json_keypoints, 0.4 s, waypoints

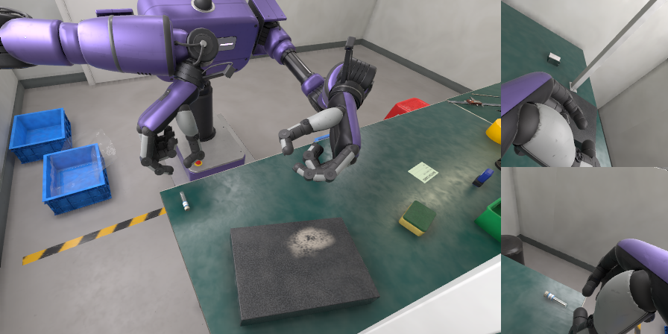R 806 -332 67, 37 3 -93, 8 -100 0, 13, tips 29 54 195, 30 110 198, 11 76 130, -17 71 116, -37 68 104. L 1006 -115 192, -9 -94 -33, -97 0 24, 11, tips 30 -56 196, 31 -109 198, 10 -76 130, -17 -70 116, -37 -68 105. Camera 1315 -426 590, -59 39 -71, 47 88 9
{"right": {"points": [761.5, -335.9, 177.8, 804.9, -316.1, 66.5, 807.7, -348.6, 66.6], "thumb": [29.5, 54.2, 195.4], "index": [30.0, 110.3, 198.2], "middle": [11.0, 75.8, 130.2], "ring": [-17.3, 70.6, 116.0], "little": [-37.0, 68.3, 104.5]}, "left": {"points": [1016.4, -2.0, 231.8, 991.2, -114.9, 196.1, 1021.0, -115.0, 188.7], "thumb": [29.6, -55.7, 195.5], "index": [31.4, -109.1, 197.9], "middle": [9.8, -76.0, 130.3], "ring": [-17.2, -69.8, 116.0], "little": [-37.5, -68.1, 104.9]}}

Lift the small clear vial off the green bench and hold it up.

{"right": {"points": [771.1, -338.5, 170.3, 814.5, -318.5, 59.0, 817.3, -351.6, 59.1], "thumb": [29.7, 54.0, 196.2], "index": [29.7, 110.0, 198.0], "middle": [10.3, 76.0, 130.6], "ring": [-17.4, 70.1, 115.7], "little": [-37.0, 67.9, 104.7]}, "left": {"points": [1015.6, -2.2, 231.6, 991.2, -115.3, 196.0, 1021.2, -115.2, 188.6], "thumb": [29.6, -55.6, 195.6], "index": [30.7, -109.0, 198.3], "middle": [10.4, -75.8, 130.1], "ring": [-17.3, -70.0, 115.9], "little": [-37.2, -68.1, 104.7]}}
